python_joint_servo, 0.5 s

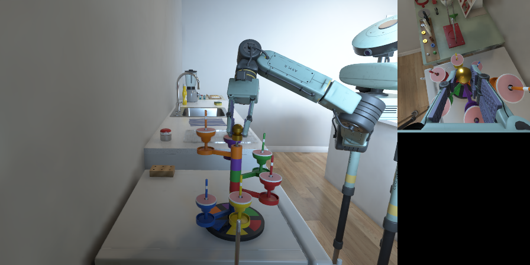R joints -64 113 68 78 108 112 -78, 752 319 1134, 19 54 -82, 95 -32 0, 28. Torso joints 604. Base. Camera 867 972 1292, -1 -97 -25, -100 1 0
arm.servo_j([-1.124, 1.970, 1.184, 1.365, 1.886, 1.958, -1.366])
arm.gripper.move(0.028)
torso.move(0.604)
base.move(0.000, 0.000, 0.000)

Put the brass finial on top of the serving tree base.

arm.servo_j([-1.132, 1.957, 1.188, 1.391, 1.888, 1.955, -1.384])
arm.gripper.move(0.020)
